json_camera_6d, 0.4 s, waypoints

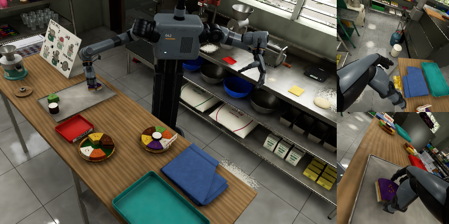R -521 -188 1869, -8 74 66, 33 65 -69, 44, tips 17 5 123, 27 89 125, 6 43 74, -13 41 66. L 412 -170 1380, -71 70 9, -70 -72 7, 96, tips 17 13 122, 29 -106 124, 6 -107 125, -18 -107 121. Base. Camera 1188, 9 -74 -67
{"right": {"position": [-0.521, -0.188, 1.869], "rotation": [0.942, -0.161, 0.294, 0.326, 0.648, -0.689], "gripper": 0.044, "thumb": [0.017, 0.005, 0.123], "index": [0.027, 0.089, 0.125], "middle": [0.006, 0.043, 0.074], "ring": [-0.013, 0.041, 0.066]}, "left": {"position": [0.412, -0.170, 1.380], "rotation": [-0.110, 0.010, -0.994, -0.696, -0.715, 0.069], "gripper": 0.096, "thumb": [0.017, 0.013, 0.122], "index": [0.029, -0.106, 0.124], "middle": [0.006, -0.107, 0.125], "ring": [-0.018, -0.107, 0.121]}, "base": [0.000, 0.000, 0.000]}

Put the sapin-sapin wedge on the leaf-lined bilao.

{"right": {"position": [-0.521, -0.188, 1.869], "rotation": [0.942, -0.160, 0.294, 0.325, 0.648, -0.688], "gripper": 0.035, "thumb": [0.017, 0.011, 0.123], "index": [0.027, 0.083, 0.125], "middle": [0.006, 0.043, 0.074], "ring": [-0.013, 0.041, 0.066]}, "left": {"position": [0.412, -0.169, 1.380], "rotation": [-0.110, 0.010, -0.994, -0.696, -0.715, 0.069], "gripper": 0.096, "thumb": [0.017, 0.013, 0.122], "index": [0.029, -0.106, 0.124], "middle": [0.006, -0.107, 0.125], "ring": [-0.018, -0.107, 0.121]}, "base": [0.000, 0.000, 0.000]}
